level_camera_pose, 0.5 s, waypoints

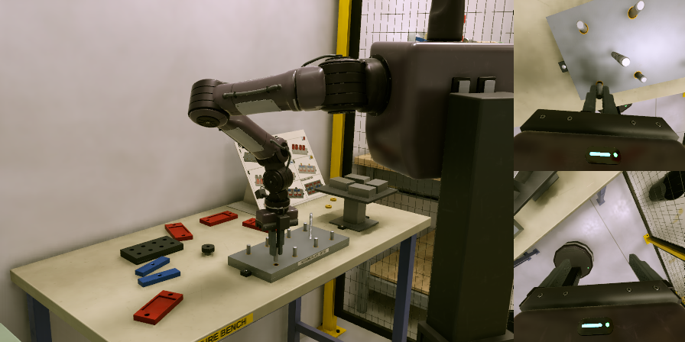R 637 388 1629, 0 100 0, 95 0 31, 110. L 62 579 1366, 0 100 0, 89 0 45, 10. Base. Camera 1500, 0 25 97, 100 -1 0
R659597657500600500595500531110 L516645591500600500589500545010 B500500500

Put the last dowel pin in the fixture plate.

L516646591499600501589500545000
